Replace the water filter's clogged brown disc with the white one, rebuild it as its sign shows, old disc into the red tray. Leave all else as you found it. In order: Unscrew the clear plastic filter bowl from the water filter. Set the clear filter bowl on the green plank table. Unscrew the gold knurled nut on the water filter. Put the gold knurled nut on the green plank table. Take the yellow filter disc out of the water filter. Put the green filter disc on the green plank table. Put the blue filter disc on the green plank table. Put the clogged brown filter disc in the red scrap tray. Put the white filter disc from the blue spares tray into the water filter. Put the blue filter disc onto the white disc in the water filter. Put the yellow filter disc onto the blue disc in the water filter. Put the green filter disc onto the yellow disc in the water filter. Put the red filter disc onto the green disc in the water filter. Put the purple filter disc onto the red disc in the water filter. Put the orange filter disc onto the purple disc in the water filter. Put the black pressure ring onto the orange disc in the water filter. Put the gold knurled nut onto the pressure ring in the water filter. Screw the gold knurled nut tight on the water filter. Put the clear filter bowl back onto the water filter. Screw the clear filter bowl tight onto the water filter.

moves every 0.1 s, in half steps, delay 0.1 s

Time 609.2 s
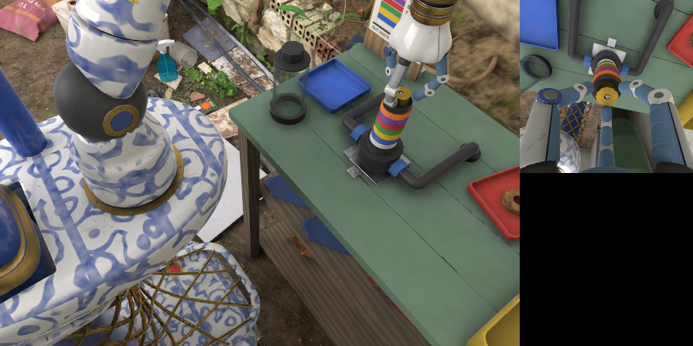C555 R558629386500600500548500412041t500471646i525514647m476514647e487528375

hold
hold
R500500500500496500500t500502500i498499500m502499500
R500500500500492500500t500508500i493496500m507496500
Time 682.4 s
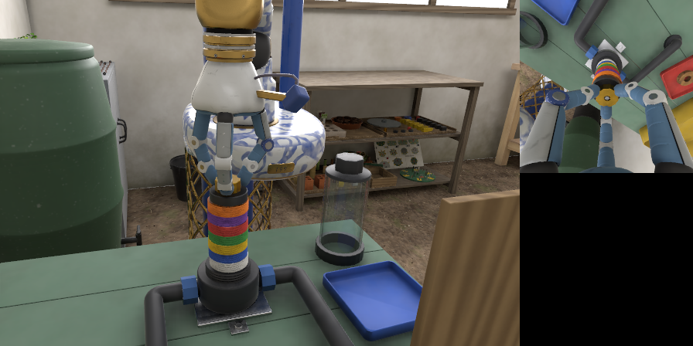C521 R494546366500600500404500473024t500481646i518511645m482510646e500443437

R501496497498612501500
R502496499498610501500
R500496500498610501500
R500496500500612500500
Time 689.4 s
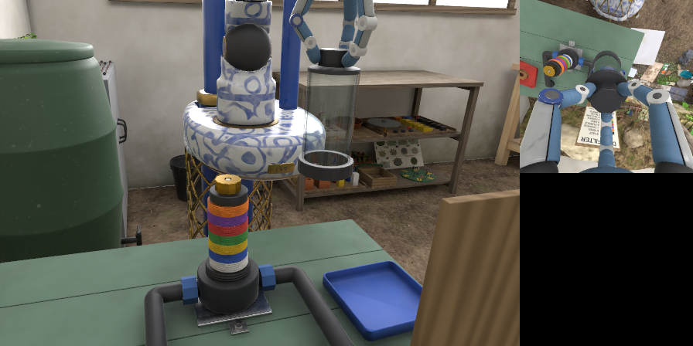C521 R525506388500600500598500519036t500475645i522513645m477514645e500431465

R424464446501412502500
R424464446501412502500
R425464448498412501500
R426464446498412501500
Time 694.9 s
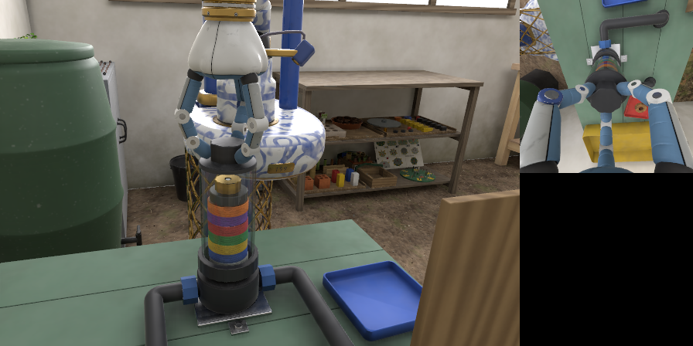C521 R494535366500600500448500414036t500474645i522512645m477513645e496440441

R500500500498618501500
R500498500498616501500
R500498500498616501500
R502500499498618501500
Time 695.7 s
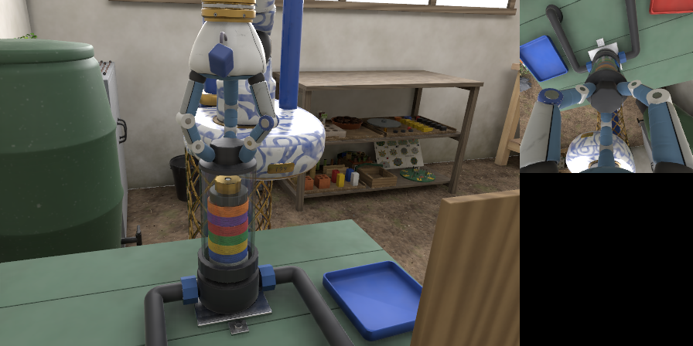C521 R494536366500600500426500567036t500474645i523512645m477513645e504441440

R503498501498614501500
R503498501498592501500
R503498501500568500500i466481477m531477477
R503500501500556500500e525508495
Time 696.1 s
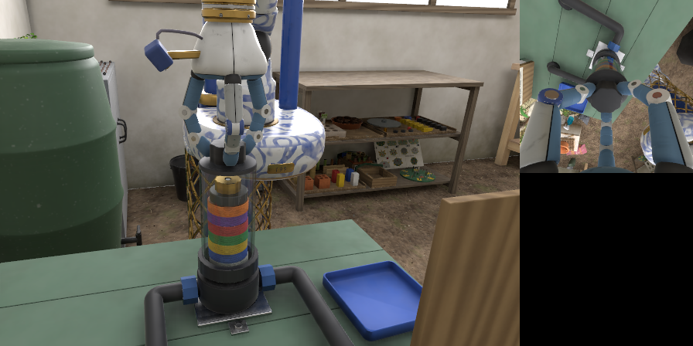C521 R494536366500600500492500600036t500474645i523512645m477513645e508442440

R503500501500554500500e564522490
R504498499500536500500e564524490
R504498499
R503498501500502500500
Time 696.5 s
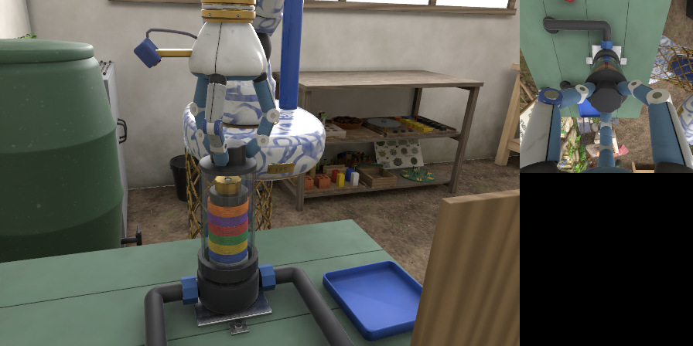C521 R494536366500600500524500597036t500474645i523512645m477513645e518445439

hold
Rt500524488i470484482m528481482
Rt500511496i486493494m513491494
Rt500499500i500500501m500500501e509504499
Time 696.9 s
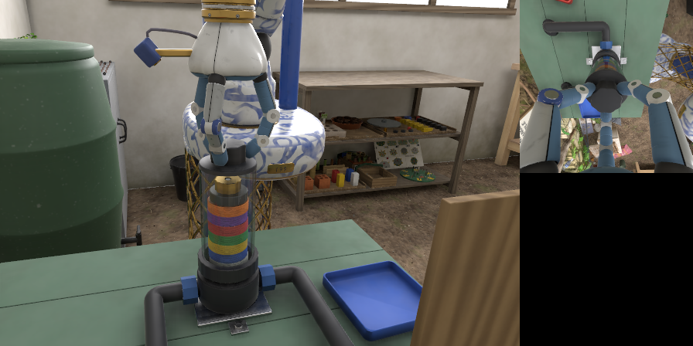C521 R494536366500600500525501597036t500474645i523512646m477513645e518445439

R504496499t500499500i501500500m499500500
Rt500499500i501501500m498500500
Rt500499500i500501499m498501500
R500500500500496500500t500496500i501501499m496502500
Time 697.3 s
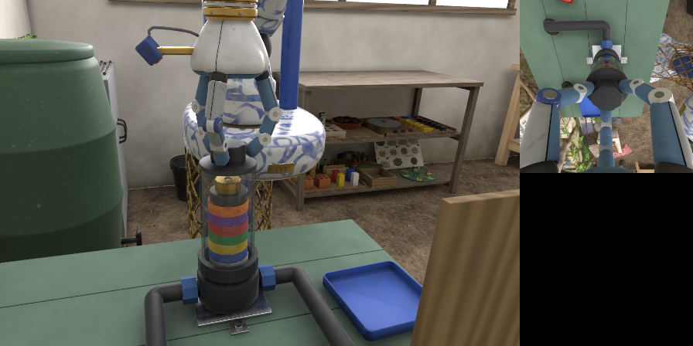C521 R494535366500600500524500597042t500472646i527514647m475513646e519446439

R500500500500460500500i501501499m497502500e499500498
R498500501502414499500t500498500i501501499
R498500501502390499500i500501499
R498500501500386500500
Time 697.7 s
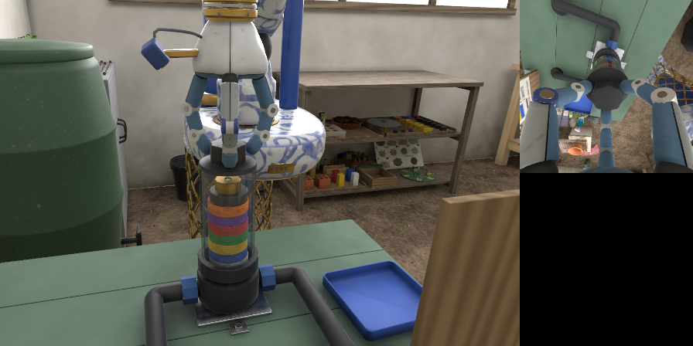C521 R494535366500600500472500596047t500468646i528515646m472515646e516445439

R500500500500384500500t500499500i502501500m499501500
R502498499500384500500t500498501i502501501m498501501
R499498498500384500500t500497501i502502501m498502501
R498500501500384500500
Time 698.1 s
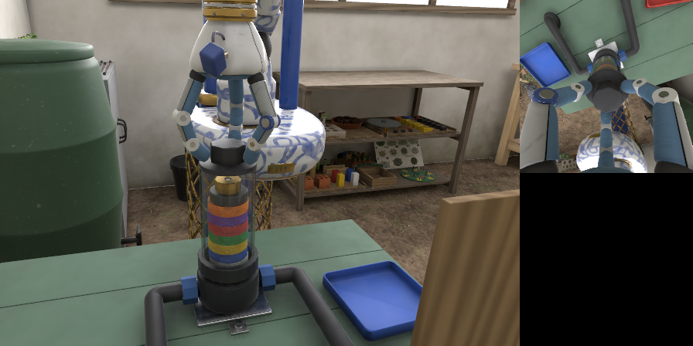C521 R494535366500600500408500539051t500467646i529516646m471516646e510442440

R500500500502386499500
R500500500502386499500t500499500
R500498500500384500500
R500498500500382500500
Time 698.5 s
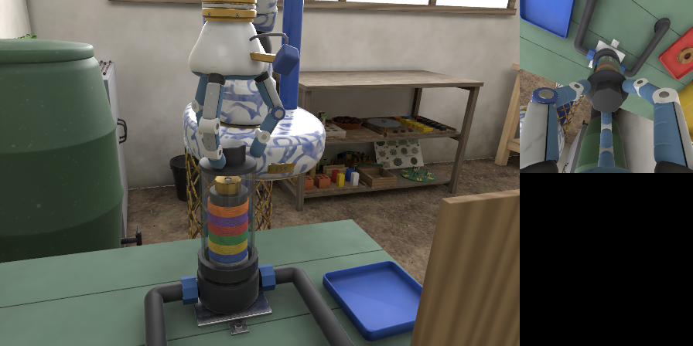C521 R494535366500600500411500455053t500465646i529517646m470517646e505441440

R500500500502384499500m499500500
R500500500502384499500
R498500501500386500500
R498500501500384500500
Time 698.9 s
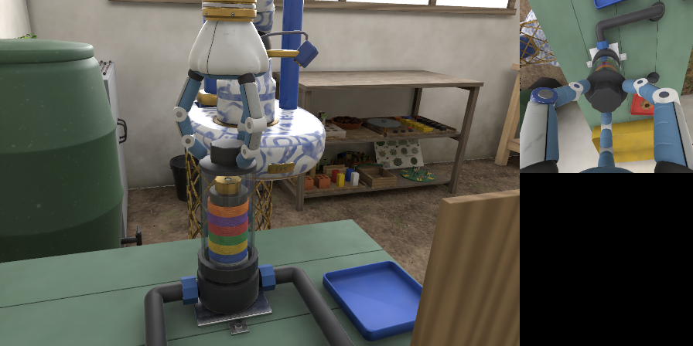C521 R494535366500600500477500403053t500465646i529517646m470517647e500440441

R500498500501384502500
R500498500501384502500
R500500500502384499500
R499500498502384499500
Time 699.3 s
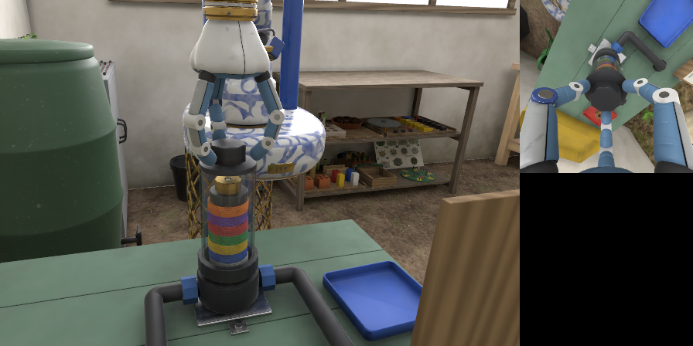C521 R494535366500600500560500420053t500465646i529517646m470517647e496440441

R500500500501384502500
R500500500501384502500
R500500500502384499500
R500500500502384499500
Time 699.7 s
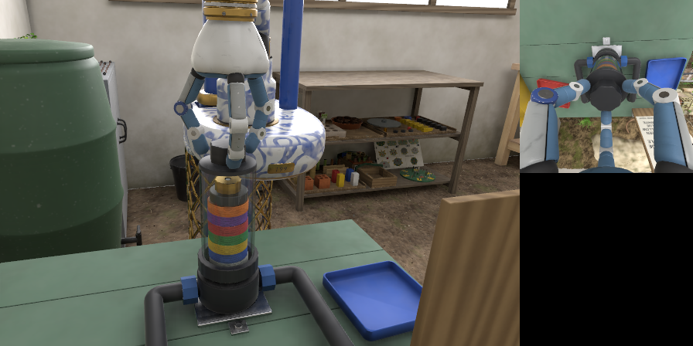C521 R494535366500600500600500495053t500465646i529517646m470517647e492440441

R500500500500386500500
R500500500500384500500
R500500500500384500500
R500498500501384502500
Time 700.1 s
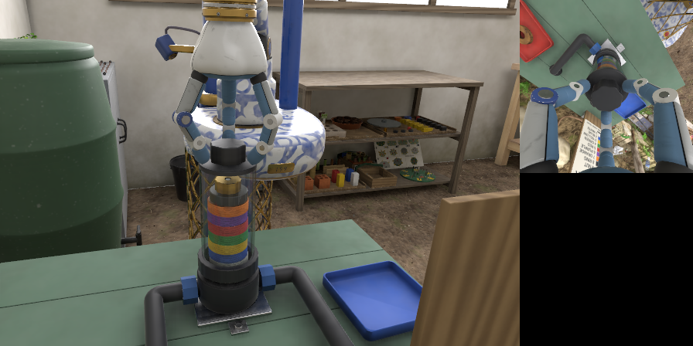C521 R494535366500600500568500573053t500465646i529517646m470517647e488441441

R500498500501384502500
R500500500502386499500
R498500501502424499500
R498500501500470500500
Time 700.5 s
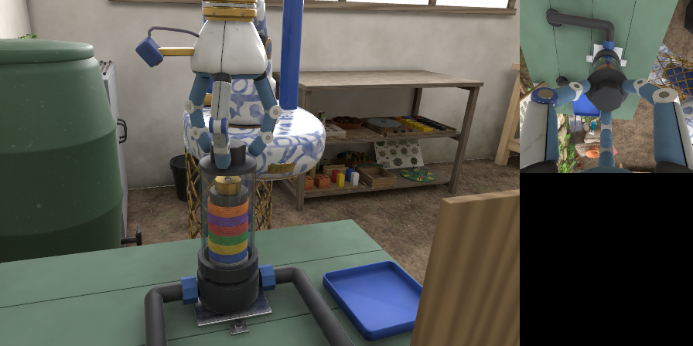C521 R494535366500600500499500600053t500465646i529517646m470517647e484441440

hold
R500500500500500500500
Rt500501500i500499500m501500500
R500500500500496500500t500507500i495496500m506497500e490502500
R500500500500490500500t500509500i493496500m508496500e479504498
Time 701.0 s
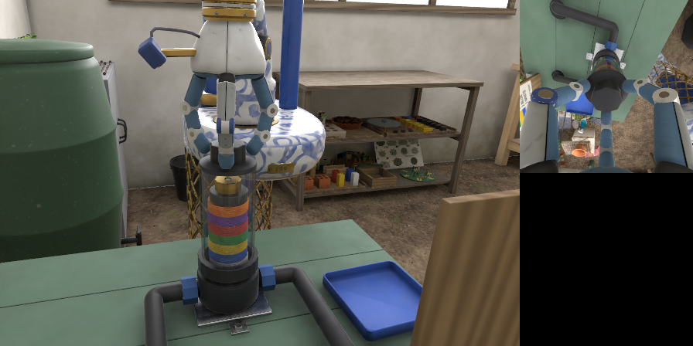C521 R494535366500600500496500600053t500466646i530517646m470517647e483441440

R500500500500492500500t500507499i492495498m509495498e482504498
Rt500501500i500500501m501500500
Rt500506498i493496498m508496497
R500498500500502500500t500518493i478488490m522487489
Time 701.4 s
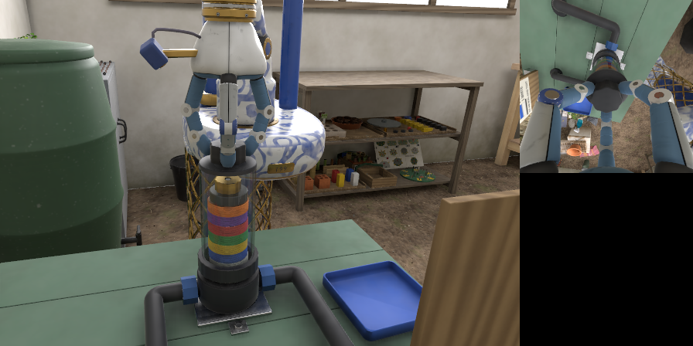C521 R494535366500600500492500600041t500472646i525514646m475514646e481442440

R500500500500540500500t500529486i465480478m534480478
R500500500497586499500t500530483i464479474m536479474
R500498500497612499500t500529484m535479475
R500498500500616500500i464480474
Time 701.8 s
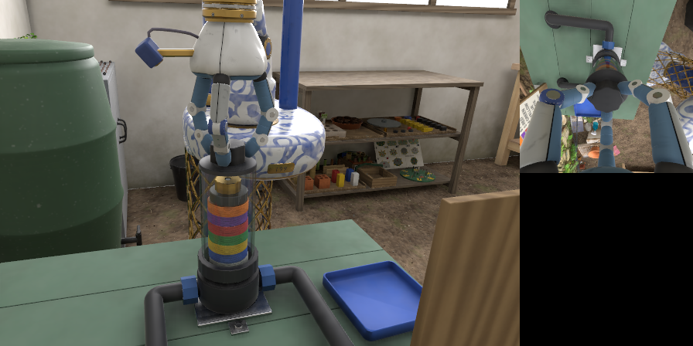C521 R494535366500600499533501594036t500475646i524513646m478514646e484441441

R500498500500616500500
R500498500497616499500
R501498502497618499500
R503498501500618500500
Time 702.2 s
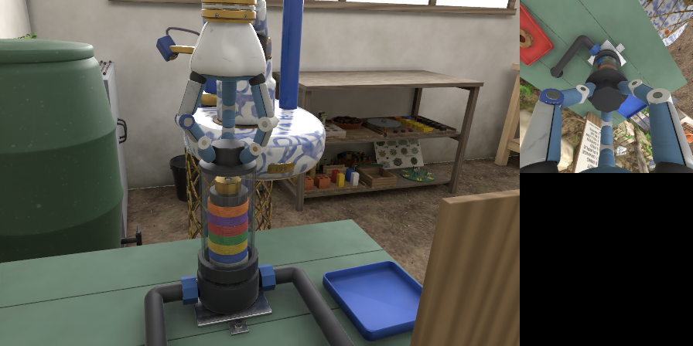C521 R494536366500600500594500535036t500475646i524513646m478513646e488441441

R502498499500616500500
R502498499498616501500
R503498501497618499500
R503498501497616499500
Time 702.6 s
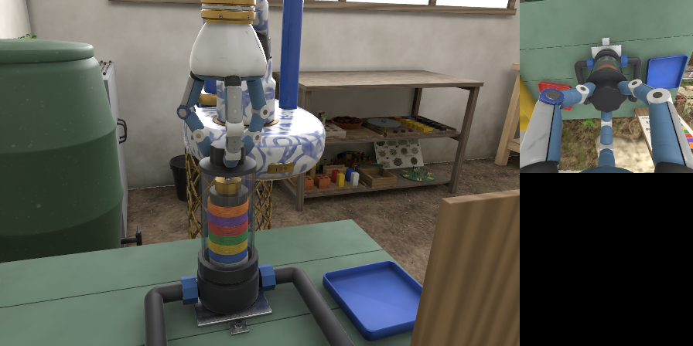C521 R494536366500600500586501449036t500475646i524512646m478513645e492440441

R502498499500616500500
R502498499500618500500
R502498499498618501500
R502498499498616501500
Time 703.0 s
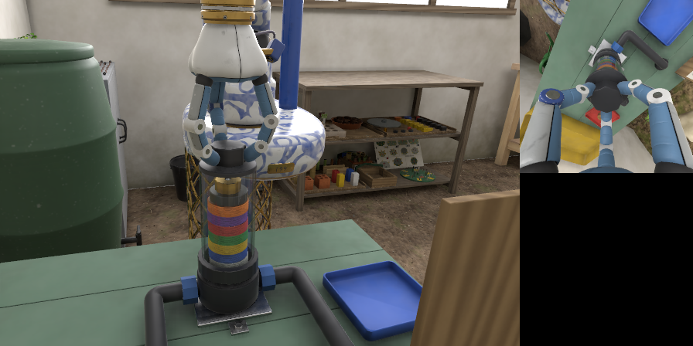C521 R494536366500600501516501401036t500475646i523512645m478513646e496441440

R503498498498616501500i464481475
R502498499498618501500
R502498499498616501500
R502498499498616501500
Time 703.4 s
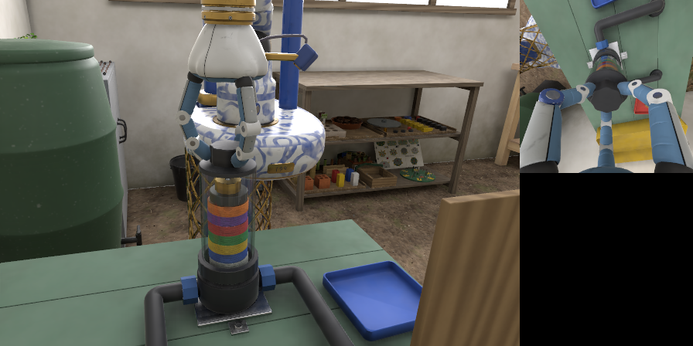C521 R494536366500600501434501425036t500475646i523513645m477513646e501441440

R502498499498618501500
R502498499498618501500
R502498499498616501500
R502498499500616500500
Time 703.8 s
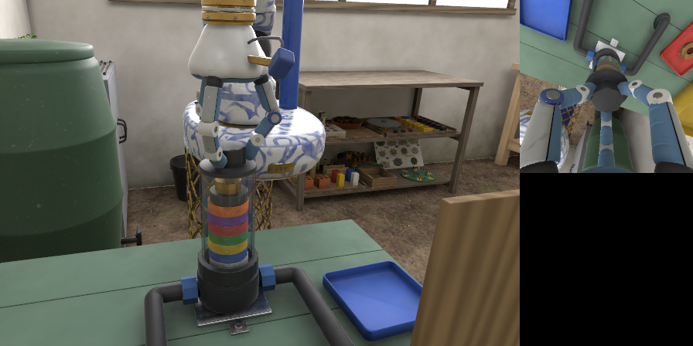C521 R494536366500600500400500504036t500475645i523513646m477513646e505441440

R500498500500616500500
R500498500498616501500
R500498500498618501500
R500498500500618500500
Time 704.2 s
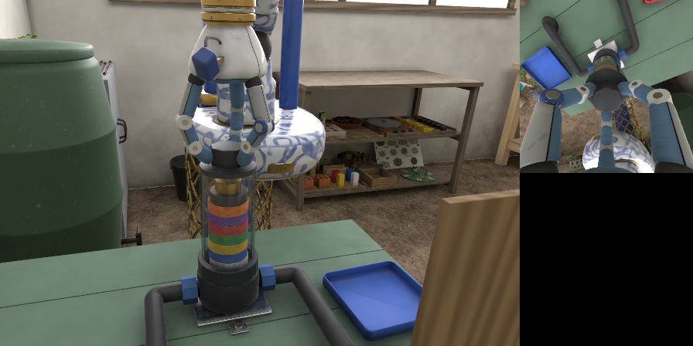C521 R494536366500600500439500579036t500475645i523513646m478513646e510443440

R501498502500618500500
R501498502500614500500e541516496
R503498501500576500500
R503496501500532500500
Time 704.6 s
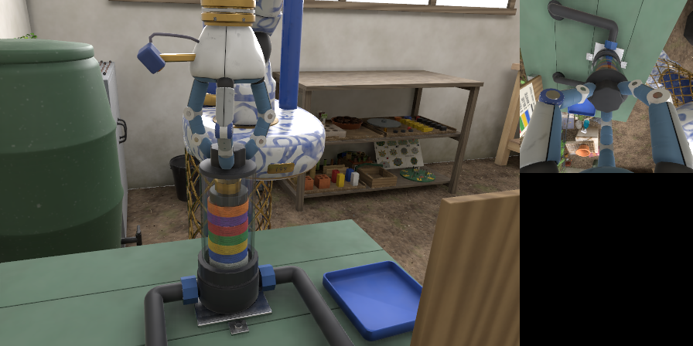C521 R494537366500600500518500598036t500475645i523513646m478513646e517445439

R501496502500506500500
hold
Rt500525488i467483480m530481481
Rt500511496i485492494m514491494
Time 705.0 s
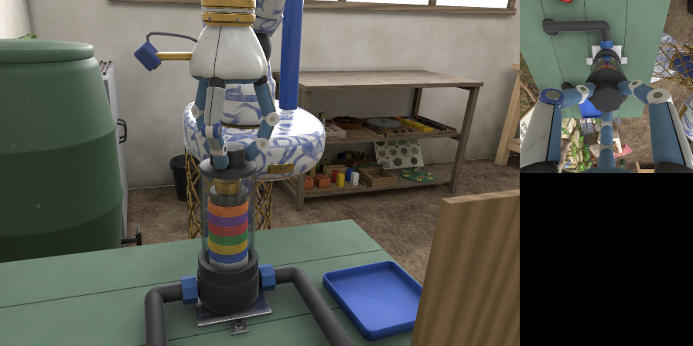C521 R494536366500600500525500597036t500475646i524513646m478513646e518445439

Rt500499500i500500501m500500501
Ri501500500m499501500
Rt500499500i501501500m499501500
Rt500499499i501501499m498501499
Rt500496499i502502499m496502499
Rt500494500i504504499m495503500
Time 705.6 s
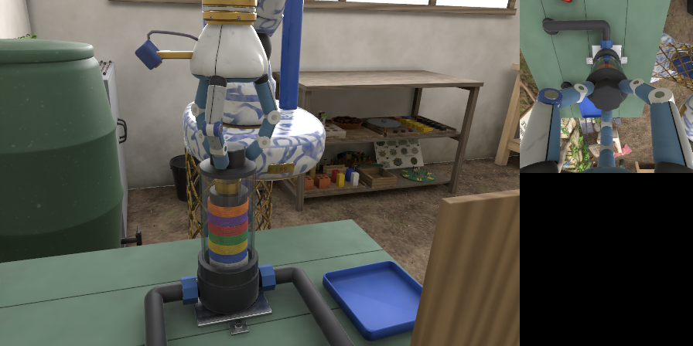C521 R494536366500600500524500597042t500471646i527514646m476515646e518445439

Rt500494501i504503500m495502501
R500500500i502502501
hold
hold
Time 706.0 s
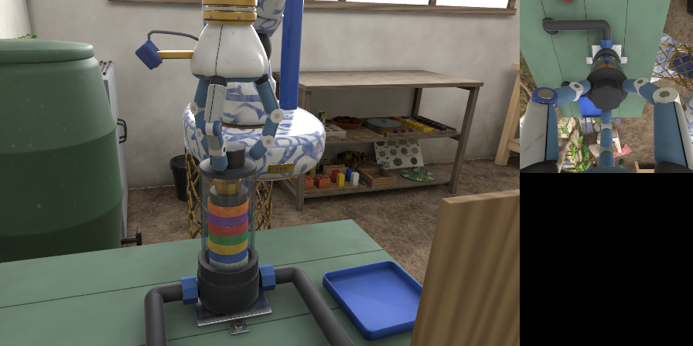C521 R494536366500600500524500597053t500465646i530517647m471517647e518445439

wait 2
R500500500500496500500
R500500500500460500500
R500500500500416500500
R498500501500392500500m499501500
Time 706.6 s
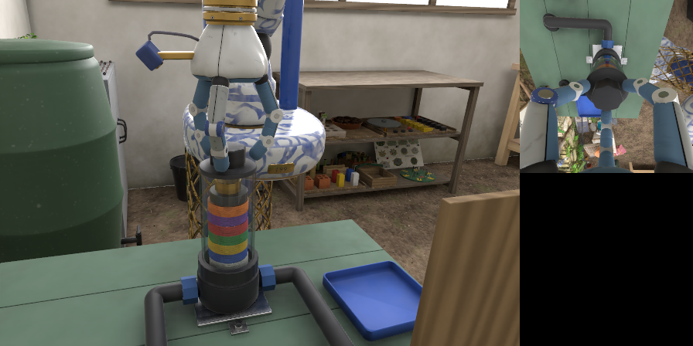C521 R494536366500600500503500600053t500465646i530517647m471517647e515444439

R498500501500386500500
R500498500500384500500
R500498500500384500500
R500498500500384500500
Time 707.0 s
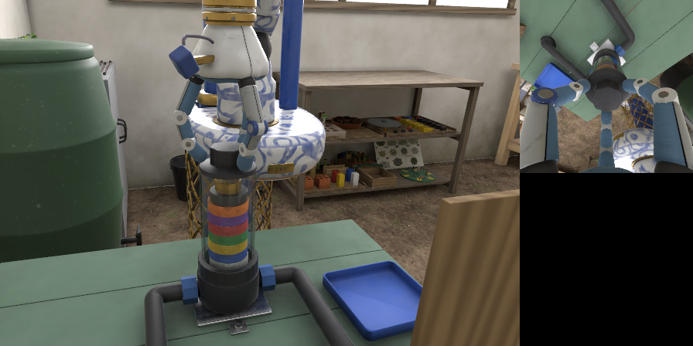C521 R494536366500600500426500567054t500465647i530517647m470518647e509442440

R499500498501384502500
R499500498501384502500
R500500500502384499500
R499500503502386499500
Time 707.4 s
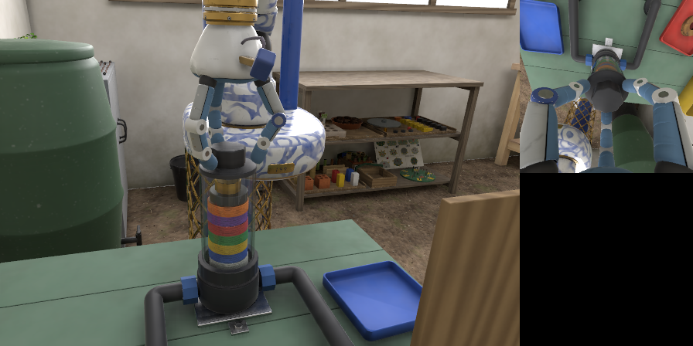C521 R494536366500600500401500486054t500465647i530517647m470518647e504441440

R498500501502386499500
R500500500502384499500
R499498498500384500500
R500498500500386500500
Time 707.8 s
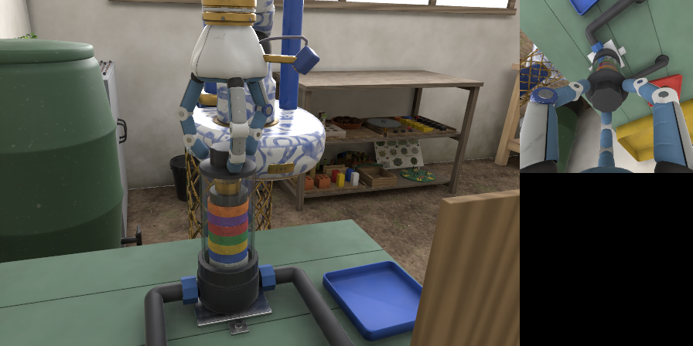C521 R494536366500600500447500415054t500465647i530517647m470518647e500441440

R500500500500386500500
R500500500502384499500
R500500500503384501500
R500500500501386502500
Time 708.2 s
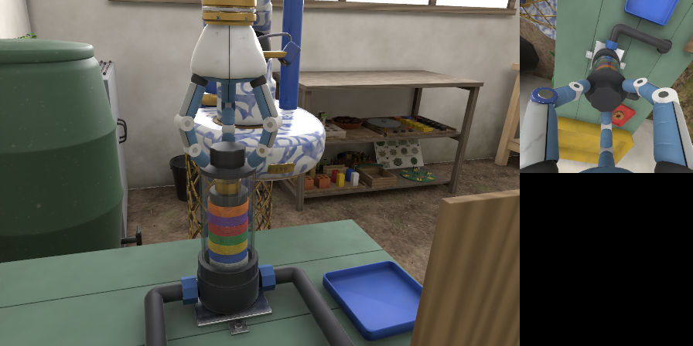C521 R494536366500600500530500405054t500465647i530517647m470518647e496441440

R500500500500384500500
R500500500500384500500
R499500498500386500500
R500500500503384501500
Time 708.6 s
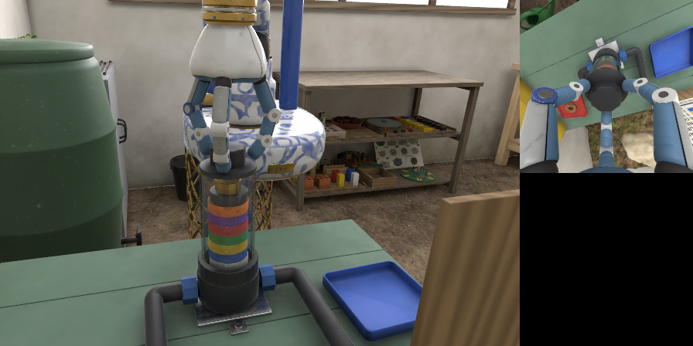C521 R494536366500600500592500462054t500465647i530517647m470518647e492441440

R500500500503386501500
R500498500500386500500
R498498501500384500500
R498500501500384500500
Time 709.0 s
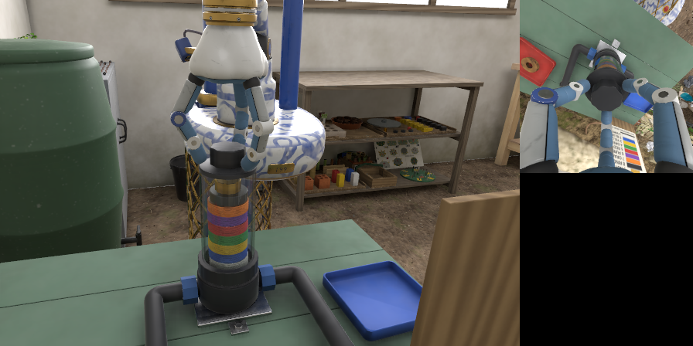C521 R494536366500600500589500546054t500465647i530517647m470518647e487441440

R500500500502386499500
R500500500503386501500
R500500500501388502500
R500500500500424500500
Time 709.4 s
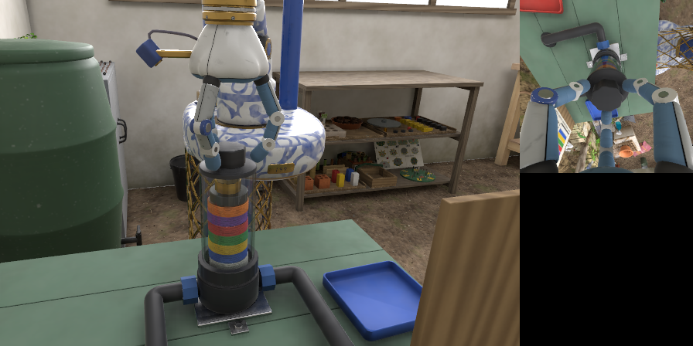C521 R494536366500600500522500598054t500465647i530517647m470518647e483442440

R500500500500470500500
hold
hold
R498498501499496498500t500501500i498499500m502499500
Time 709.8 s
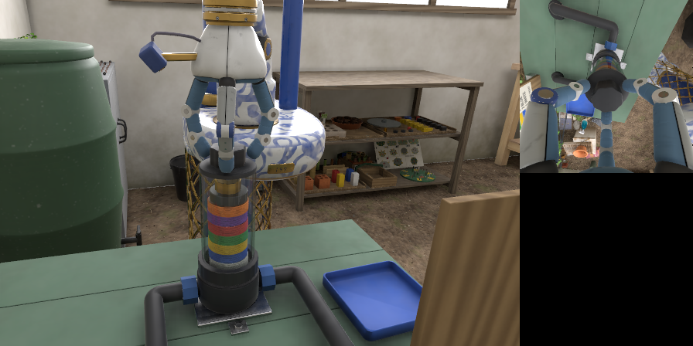C521 R494536366500600500498500600054t500465647i530517647m470518647e482442440

R498498501500490500500t500507500i493496500m507496500
R500500500t500509500
R502500499500498500500t500510497i487493495m513492495
R500500500t500501500i498499500m502499500
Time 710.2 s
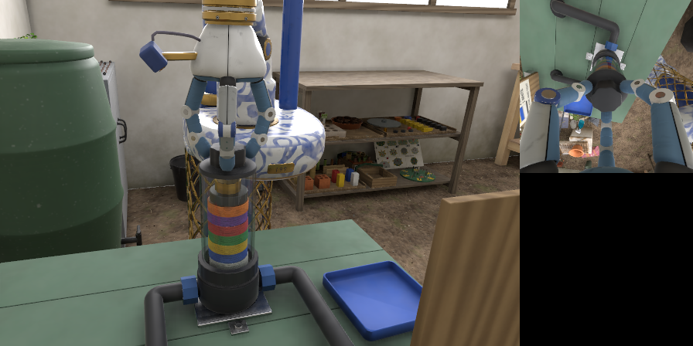C521 R494536366500600500494500600041t500472646i525514647m475515647e482442440

R500500500500508500500t500504499i494496498m506496498
R500498500500546500500t500519493i476486488m524487488
R500500500499588498500t500533483i460478472m539478472
R500500500499610498500t500537477i455476462m543474463
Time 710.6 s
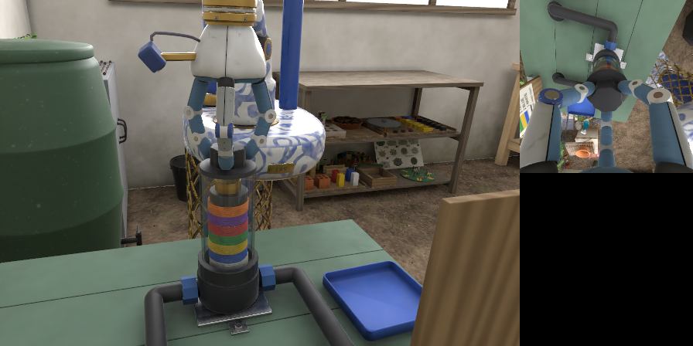C521 R494536366500600500517500599037t500474646i524513646m477514646e483442440

R500500500500614500500
R500498500498612501500t500535478i456477464m541475465
R501498502498612501500
R503498501500612500500
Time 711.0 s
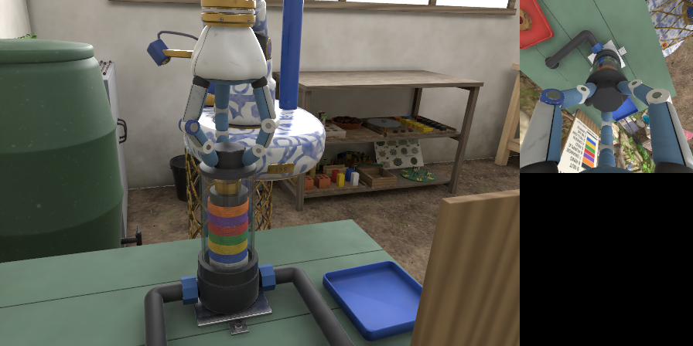C521 R494537366500600500585500552035t500475645i524513646m478514646e488441440

R503498501499612498500
R503498501497612499500
R503498501498612501500
R503498501500612500500
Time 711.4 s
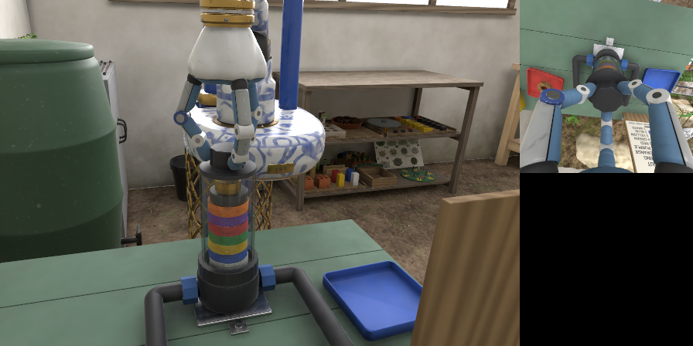C521 R494537366500600500592500461035t500475645i523513646m478513646e492441440

R503498498500614500500
R503498498498612501500
R503498498498610501500
R503498498497612499500
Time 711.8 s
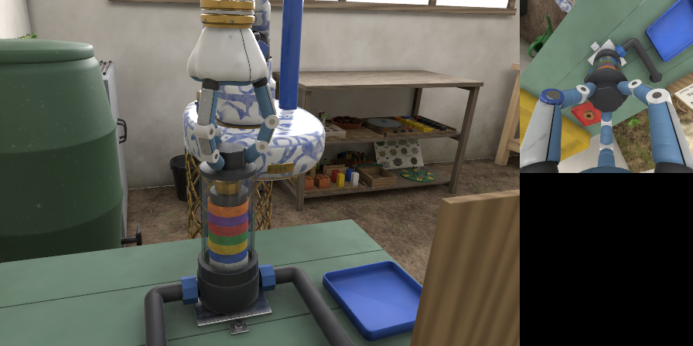C521 R494537366500600501541501409035t500475646i523513646m478513646e496441440

R503498498498612501500
R503498498498612501500
R503498498498612501500
R501498497498612501500
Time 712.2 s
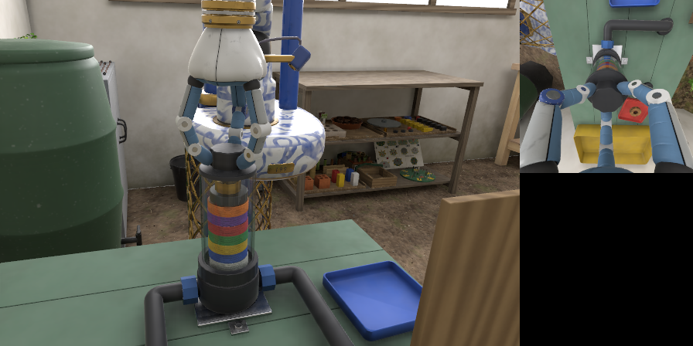C521 R494537366500600500460500409035t500475645i523513646m477513646e500441440

R501498497498614501500
R501498497498612501500
R501498497498612501500
R502498499500612500500
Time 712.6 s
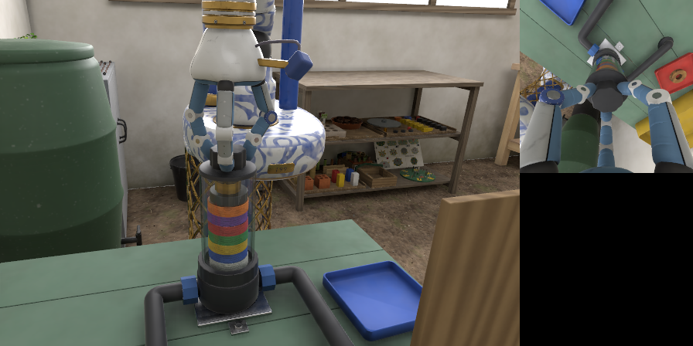C521 R494537366500600500405500470035t500475645i523513646m477513646e505442440

R502498499500612500500i457476464m543476464
R500498500498612501500
R500498500498610501500
R500498500500592500500
